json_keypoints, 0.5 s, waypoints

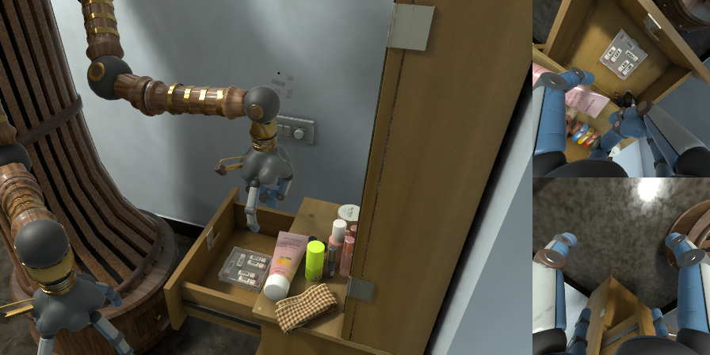R 455 -491 118, 0 0 -100, 0 100 0, 195, tips 0 -110 179, 109 0 179, 0 109 179, -109 0 179. L 703 -61 210, 6 -1 -100, -99 8 -6, 0, tips 0 -15 155, 75 0 179, 0 24 113, -75 0 179. Camera 986 -852 911, -28 76 -59, 94 34 0
{"right": {"points": [455.2, -491.3, 238.3, 454.9, -598.7, 118.1, 455.0, -383.3, 118.5], "thumb": [0.0, -109.6, 178.9], "index": [109.4, 0.0, 179.0], "middle": [0.0, 109.4, 179.0], "ring": [-109.4, 0.0, 179.0]}, "left": {"points": [696.7, -59.2, 330.1, 693.4, -60.1, 209.8, 713.3, -61.8, 210.9], "thumb": [0.0, -15.4, 155.3], "index": [75.2, 0.0, 178.8], "middle": [0.0, 24.4, 112.5], "ring": [-75.1, 0.1, 178.8]}}

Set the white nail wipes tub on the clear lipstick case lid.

{"right": {"points": [455.2, -491.2, 238.4, 455.0, -598.8, 118.3, 455.1, -383.4, 118.4]}, "left": {"points": [836.7, 66.2, 321.4, 862.6, 54.7, 204.4, 880.0, 47.0, 210.7], "thumb": [0.0, -25.6, 143.9], "index": [75.2, 0.0, 178.7], "middle": [0.0, 25.3, 113.7]}}
